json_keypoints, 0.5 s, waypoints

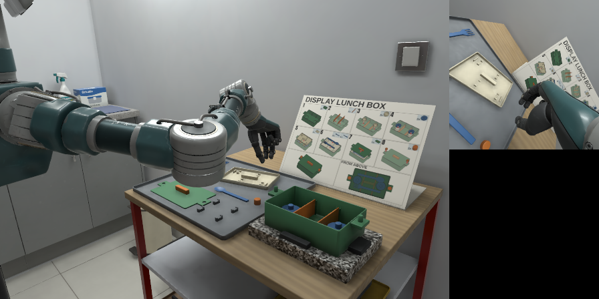R 578 -372 126, 2 -22 -98, 100 8 1, 24, tips 15 27 124, 24 66 125, 7 66 126, -10 40 66, -21 39 59. Base. Camera -190 -855 434, 73 61 -30, 63 -78 -4
{"arm": {"points": [575.4, -345.2, 242.8, 556.4, -373.5, 125.6, 600.4, -369.8, 125.9], "thumb": [15.0, 27.1, 124.4], "index": [23.5, 66.2, 125.4], "middle": [6.6, 66.3, 125.7], "ring": [-9.8, 39.9, 65.9], "little": [-21.1, 39.0, 59.4]}, "base": [0.0, 0.0, 0.000]}

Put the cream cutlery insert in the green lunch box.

{"arm": {"points": [622.9, -254.3, 201.6, 604.7, -286.7, 85.4, 648.6, -280.1, 85.2], "thumb": [15.3, 27.5, 124.4], "index": [23.2, 66.4, 125.7], "middle": [6.5, 66.4, 125.6], "ring": [-9.9, 39.8, 65.7], "little": [-20.9, 38.9, 59.5]}}
